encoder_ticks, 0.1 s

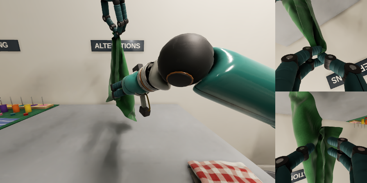R joints 64 35 -51 125 5 -69 -35, 522 51 952, 79 50 -36, -54 84 0, 23, tips 0 -21 145, 12 19 147, -12 20 147. L joints 152 58 -105 104 -92 68 135, 577 79 1169, 68 0 -73, 41 83 38, 0, tips 0 2 142, 12 -6 146, -12 -1 144. Torso joints 430. Base. Head 0 12. Camera 196 0 1020, 98 0 -20, 0 -100 0
2773,2441,1468,3476,2104,1259,1648,23,0,-21,145,12,19,147,-12,20,147,3783,2703,849,3230,1006,2817,3580,0,0,2,142,12,-6,146,-12,-1,144,430,0,0,2048,2049,2179

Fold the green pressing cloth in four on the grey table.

2775,2434,1465,3465,2101,1263,1648,21,0,-19,145,12,18,147,-12,18,147,3782,2703,849,3230,1005,2817,3581,0,0,-16,131,12,13,136,-12,12,137,430,0,0,2048,2049,2181
